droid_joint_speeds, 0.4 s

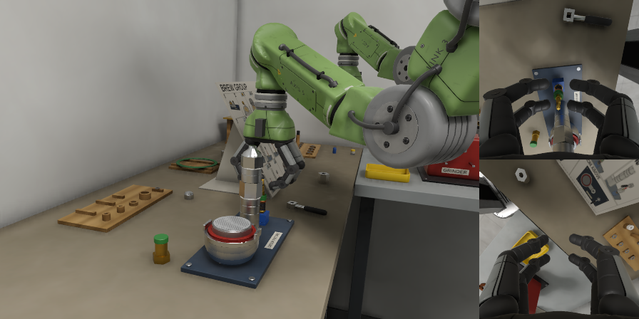R joints 35 -19 76 61 107 163 98, 404 -424 170, 0 0 -100, 90 -43 0, 31, tips 18 -23 146, 18 24 147, -18 24 147, -18 -24 147. L joints -22 -30 45 99 115 153 145, 350 90 76, 0 0 -100, -99 -14 0, 27, tips 18 22 130, 18 -22 131, -18 -21 131, -18 21 131. Torso joints 795. Base. Camera -9 682 287, 57 -79 -22, -81 -59 3

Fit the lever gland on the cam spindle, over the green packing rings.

[0.00, 0.00, 0.00, 0.00, 0.00, 0.00, 0.00, 0.75, 0.000, 0.000, 0.000, 0.000, 0.000, 0.000, 0.000, 0.000, 0.000, 0.000, 0.000, 0.000, -0.01, -0.09, 0.23, -0.08, -0.15, 0.17, -0.14, 0.71, 0.000, 0.010, 0.000, 0.000, -0.011, -0.001, 0.000, -0.013, -0.001, 0.000, 0.014, -0.001, 0.000, 0.000, 0.000, 0.000]
